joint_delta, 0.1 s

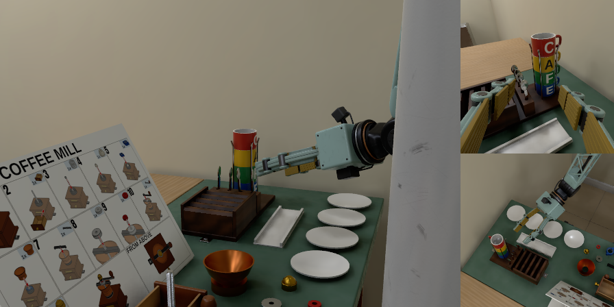R joints -3 52 110 -56 -56 28, 951 274 124, 58 72 -39, 71 -68 -20, 88. Torso joints 162. Base. Camera -204 278 454, 96 9 -25, 9 -100 -1

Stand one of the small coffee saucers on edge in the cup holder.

R475480558645498464539 B500500500
